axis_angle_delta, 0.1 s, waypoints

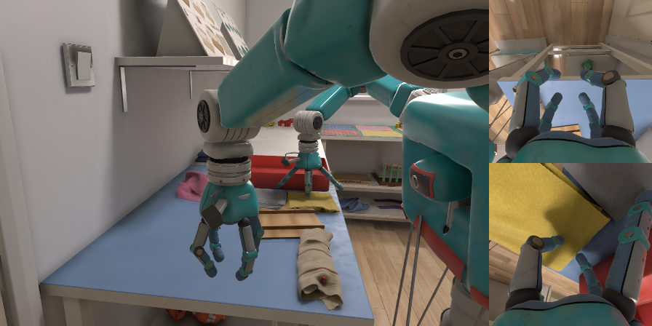R 335 -383 29, -6 1 -100, -13 -99 0, 30, tips 0 -22 123, 96 0 109, 0 21 123, -96 0 109. L 483 208 110, 0 0 -100, 74 67 0, 44, tips 0 29 123, 29 0 123, 0 -29 123, -28 0 123. Base. Camera 405 646 371, 12 -96 -24, -99 -13 0

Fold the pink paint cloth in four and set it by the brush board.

right position: 0.2 0.0 1.8; rotation: -0.28 0.93 -0.25 0.5; gripper: 3.0; thumb: 0.0 0.0 0.0; index: 0.0 0.0 0.0; middle: 0.0 0.0 0.0; ring: 0.0 0.0 0.0
left position: 0.0 0.1 -0.1; gripper: 4.4; thumb: 0.0 -0.1 -0.1; index: 0.0 0.0 0.0; middle: 0.0 0.0 0.0; ring: 0.0 0.0 0.0
base: 0.0 0.0 0.0
